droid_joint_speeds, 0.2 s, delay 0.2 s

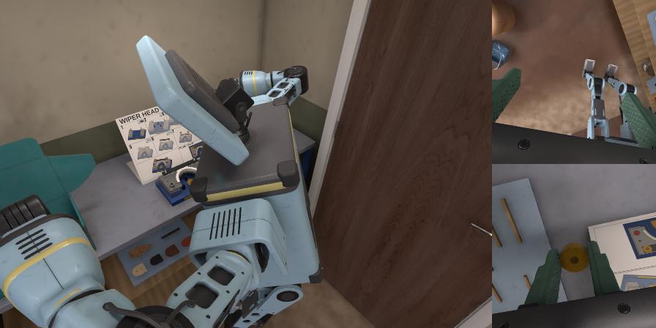R joints 91 130 -86 128 93 -76 -134, 154 -567 989, 0 0 -100, 74 67 0, 29. L joints -4 123 39 114 123 -88 41, 384 340 1185, 0 0 -100, 0 -100 0, 110. Torso joints 472. Base. Camera 31 620 1770, 1 -77 -64, -100 -4 3

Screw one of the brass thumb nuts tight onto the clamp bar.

[-0.03, -0.51, 0.24, 0.37, -0.09, -0.16, -0.19, 0.99, 0.02, -0.01, 0.01, 0.00, 0.01, -0.02, 0.00, 0.00, -0.005, 0.000, 0.000, 0.00]
